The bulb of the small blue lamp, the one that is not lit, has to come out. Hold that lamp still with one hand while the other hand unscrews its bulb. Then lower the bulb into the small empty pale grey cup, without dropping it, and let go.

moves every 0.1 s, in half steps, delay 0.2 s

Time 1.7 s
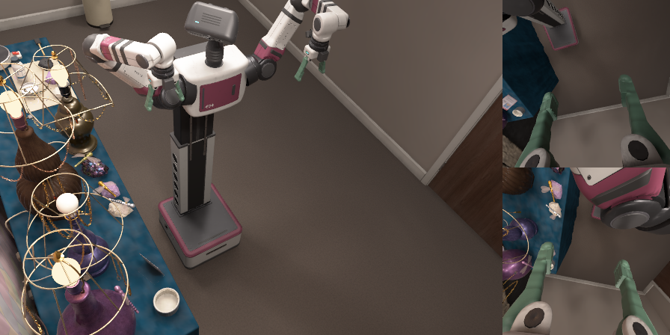C551 R459735500500600500585500553100e406701519 L586735556500600500584500553100e574693613

hold
R503498499498502496500
R507492497495504490500 L501502503496500502500
R512486496490506482500 L501506503495502504500
R519480496487508472500 L501508503494502506495
R526474493483510463500 L502508504491502506500
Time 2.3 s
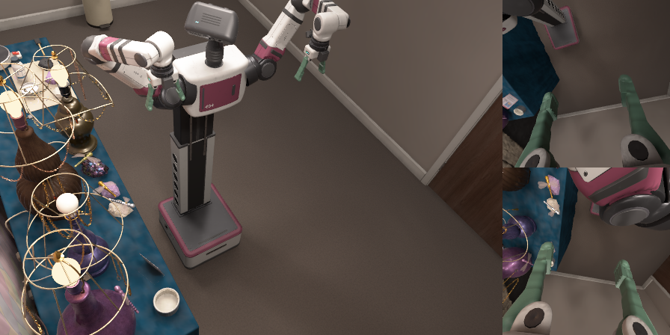C551 R460734499506600497586497552100e405702519 L586736556499600498585502553100e575694614

R531472489480510456500 L502510504488504507497
R536474485480510454500 L500514500486506510500
R542478479482508455500 L499516497485506512500
R554480471486504455500 L501518491485506512500
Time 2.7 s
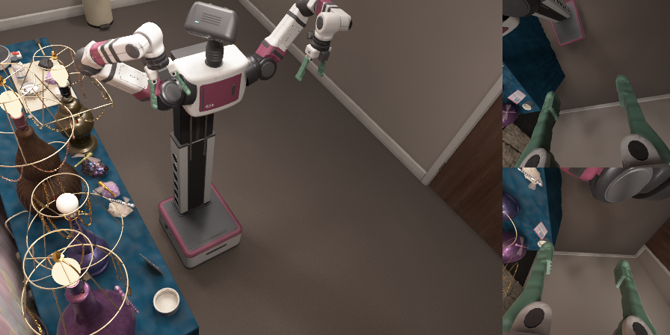C551 R466728498534592482585478547100e399710514 L586738557493599491586511550093e582700618

R567482462489500455500 L501520487485508512496
R578486457492498457500 L500520481484510514500
R585490453496496462500e548544403 L499522476483512515497
R587496449499496464500e536536433 L497522472481512514500
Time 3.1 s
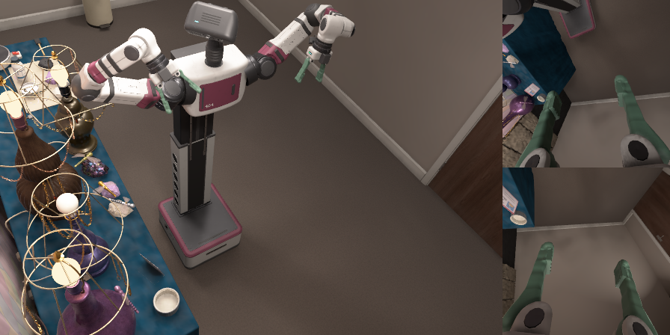C551 R479724491563573472575455549100e400721496 L586742555483596479587525543089e593712621

R589500448502498463500e531542449 L495520468481512514500
R585508445503500462500e534552448 L492520469481512514500
R584514440505502458500 L489520465480512513500e549582460
R581524431509506456500 L488518459479512515500e538566467
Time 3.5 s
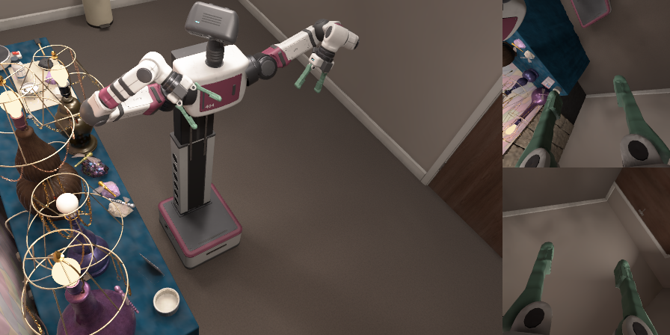C551 R498723479581552474557435550100e408730479 L585747548470590468586540531086e603725618

R570532424509508456500 L490516460481512514497e517542485
R554540420509510453500 L491516463482510512500e521550471
R534548422508510451500 L487512461482510512500e526568452
R514556426506512449500 L486510460485510512500e524572441
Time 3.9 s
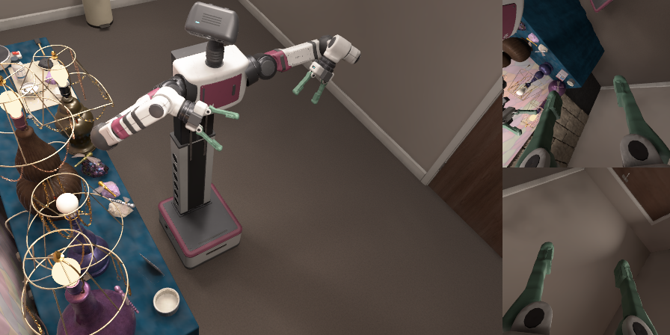C551 R515729464593524473534416543100e415747469 L583751540457580459584553516086e610739612

R498560430506514449500 L485510457486508510500e518566438
R486556441507514457500 L484508461490506508500
R479544455505514467500 L489504469492506505500
R475538465504514472500e482542531 L490502475495504504500
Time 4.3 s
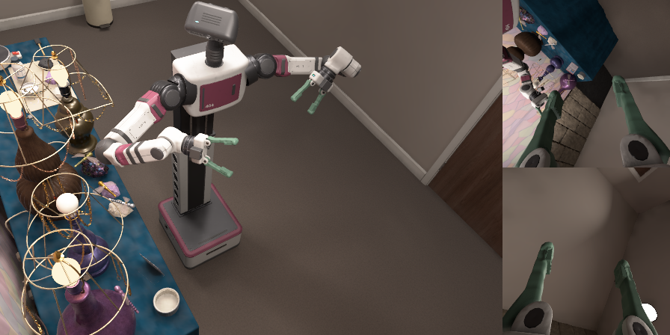C551 R518740448593488466502407537100e414770473 L580754531447571454579561504083e616755600

R474536474504512472500e505574537 L490502479495504504500
R463542469504516464500e521606556 L487502472494504506500
R449552457507524457500 L484502461495506504500
R441560459508526455500 L483502453497506505500
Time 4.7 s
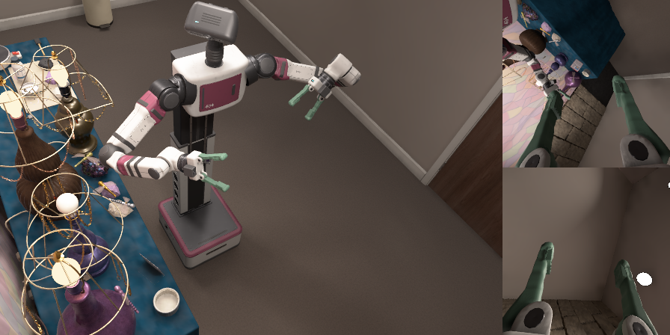C551 R512749441584468457483408535100e413786481 L577754525443567453577564498083e616762589

R436560466508526455500 L479500451500504504500
R431558474508528455500 L475498453498506503500
R428556482508530455500 L474498455498506503500
R428558489508530455500 L476498456501504503500
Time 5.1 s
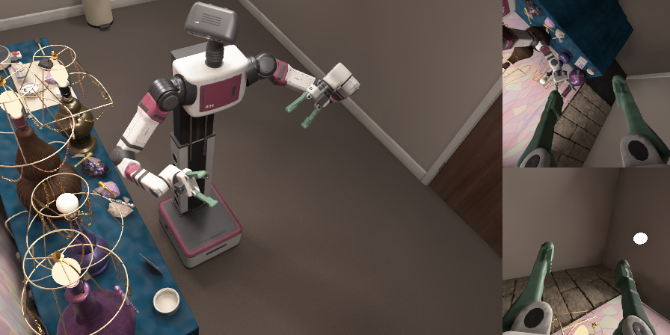C551 R499762433558445440459416536100e417805496 L573755514438564455574567494083e614769573

R430558491508528455500 L478496457501504503500
R429562492508528455500 L477496459501504503500
R426566493509528453500 L475496458502504501500
R425568494506528454500 L475496458502504501500
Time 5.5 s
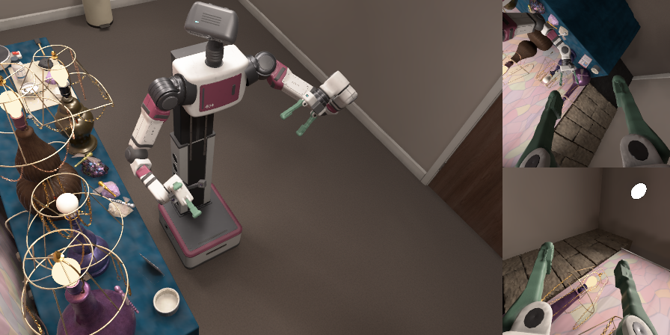C551 R483775431522435427441432543100e426817511 L567754504435563458572569490083e609772557

R426568497505530456500 L472496458502502501500
R427568498505530456500 L472496458502502501500
R426570497503528454500 L471496460503504502500
R422570495503528454500 L471498460503504502500
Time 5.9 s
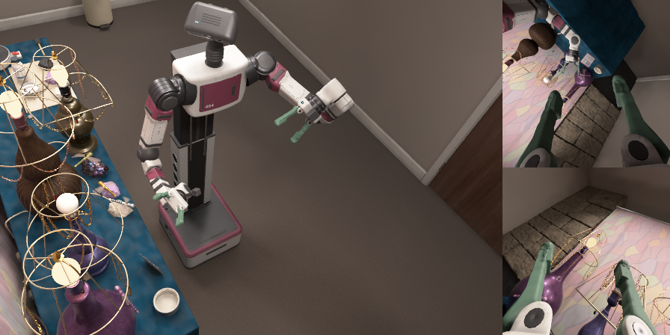C551 R466791430484437424431452555100e436822518 L561753495433563461571569490083e602771545

R417568492503530454500 L471498460502502501500
R417566489502530456500 L472496463503502499500
R416562486501530458500 L474496467504502500500
R414558482503530459500 L476498470504502500500
